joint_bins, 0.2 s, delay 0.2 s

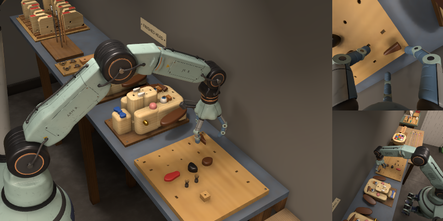R joints 1 36 72 0 64 -29, 590 -7 50, 0 0 -100, 88 47 0, 87, tips 0 -52 147, 44 25 147, -45 26 147. Torso joints 275. Base. Camera -16 -933 957, 35 73 -59, 91 -42 2

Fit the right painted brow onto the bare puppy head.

128 128 128 128 128 128 157 128 128 128 128 128 128 128 128 128 128 128 128 128
